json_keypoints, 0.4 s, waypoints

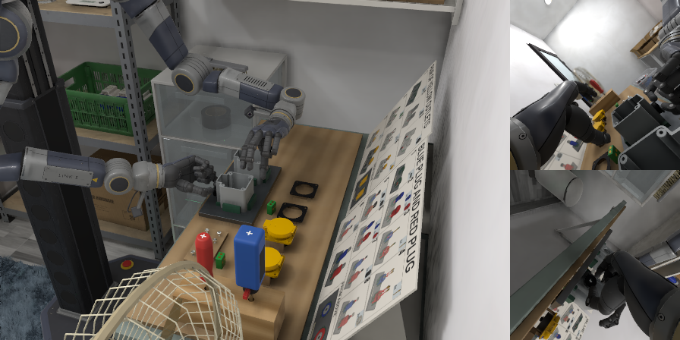R 409 -21 57, 99 -3 -13, 0 99 -16, 10, tips 17 28 107, 18 63 108, 6 43 72, -10 40 64, -22 39 58. L 506 -15 127, 3 -71 -70, 16 70 -70, 83, tips 15 2 124, 24 -95 126, 6 -96 126, -10 -40 66, -21 -39 60. Base. Camera 806 -897 743, -27 79 -55, 95 31 -1
{"right": {"points": [290.2, -17.7, 73.2, 409.0, -35.5, 59.4, 409.1, -6.0, 54.6], "thumb": [17.3, 28.1, 106.9], "index": [17.7, 62.8, 108.3], "middle": [6.3, 43.2, 72.4], "ring": [-9.8, 40.2, 64.1], "little": [-21.6, 39.1, 58.4]}, "left": {"points": [502.3, 70.0, 211.1, 514.3, 20.4, 90.9, 498.1, -51.2, 162.8], "thumb": [15.5, 2.2, 124.4], "index": [24.1, -95.3, 125.7], "middle": [6.2, -95.9, 125.7], "ring": [-9.8, -40.1, 65.8], "little": [-21.1, -38.7, 59.9]}, "base": [0.0, 0.0, 0.000]}

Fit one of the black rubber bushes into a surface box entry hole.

{"right": {"points": [297.3, -18.0, 73.8, 416.1, -35.1, 60.0, 416.3, -7.1, 55.5], "thumb": [17.2, 28.4, 106.3], "index": [17.8, 60.5, 107.3], "ring": [-9.8, 40.2, 63.9], "little": [-20.9, 39.1, 58.5]}, "left": {"points": [502.3, 70.2, 211.1, 514.2, 20.5, 91.0, 498.1, -51.0, 162.8], "thumb": [15.5, 1.6, 124.4], "middle": [6.2, -96.1, 125.7], "ring": [-9.9, -40.2, 65.8], "little": [-20.8, -38.6, 60.0]}, "base": [-0.2, 0.0, 0.000]}
